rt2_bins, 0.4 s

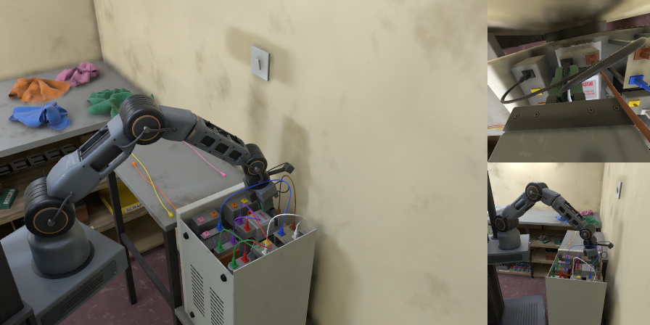R 553 -314 70, 27 -10 -96, -35 -94 0, 9. Camera -425 -899 968, 69 47 -55, 57 -82 1

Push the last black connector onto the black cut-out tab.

0 128 128 127 128 128 128 255
